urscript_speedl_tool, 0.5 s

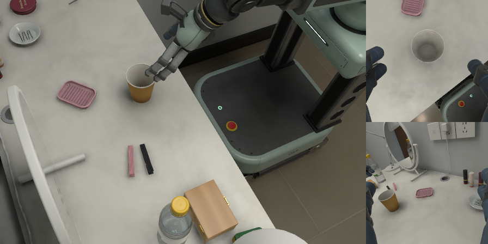R -172 571 876, -29 8 -95, -93 19 30, 126, tips 0 -75 146, 12 74 147, -12 74 147. L 12 634 558, -52 84 11, 22 1 97, 104, tips 0 61 145, 12 -60 147, -12 -60 147. Camera 1566, 8 85 52, 100 -9 0

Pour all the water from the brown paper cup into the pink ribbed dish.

halt
